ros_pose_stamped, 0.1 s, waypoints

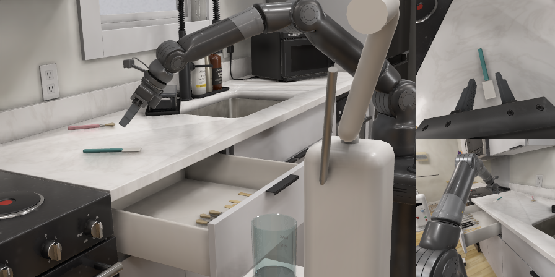R 618 631 255, 54 32 -78, 50 -87 0, 42. Camera -449 1756 574, 56 -79 -24, -82 -56 -4
pose: {position: {x: 0.6176, y: 0.6309, z: 0.2552}, orientation: {x: -0.911, y: -0.244, z: -0.322, w: 0.087}}
gripper: {position: 0.0419}

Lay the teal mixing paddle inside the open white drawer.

pose: {position: {x: 0.6197, y: 0.6378, z: 0.2527}, orientation: {x: -0.908, y: -0.246, z: -0.326, w: 0.091}}
